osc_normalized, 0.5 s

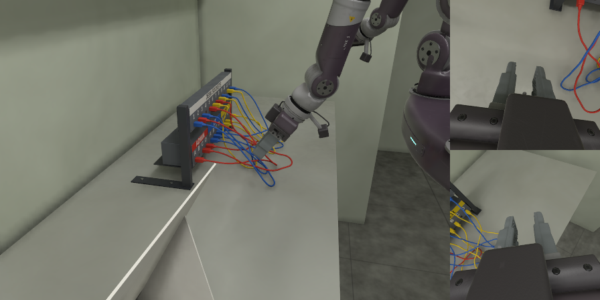R 318 -523 355, 55 -65 -52, -76 -65 0, 27. L 480 30 189, 58 0 -81, 0 -100 1, 27. Base. Camera 336 846 563, 25 -87 -41, -96 -27 -1

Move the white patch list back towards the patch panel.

[-0.001, 0.004, 0.002, 0.000, 0.000, 0.000, 0.43, -0.001, 0.004, 0.000, 0.000, 0.000, 0.000, 0.44, -0.085, 0.538, -0.003]
